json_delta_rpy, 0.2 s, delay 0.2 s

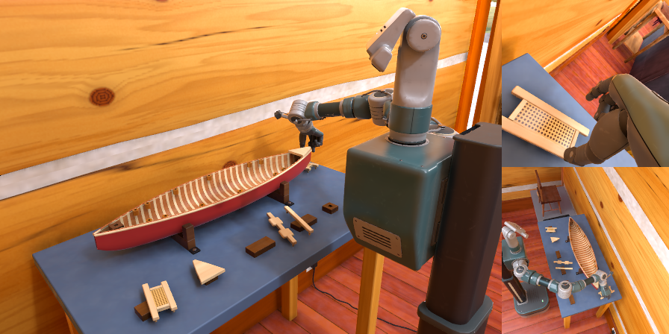R 668 -434 66, -1 0 -100, 22 -98 0, 54, tips 15 0 124, 15 94 126, 6 43 75, -10 40 66, -22 39 60. Base. Camera -299 711 650, 69 -60 -40, -66 -75 -3

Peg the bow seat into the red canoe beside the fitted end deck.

{"arm": {"position": {"x": 7.8, "y": 5.5, "z": -12.0}, "grip": 0.57}}
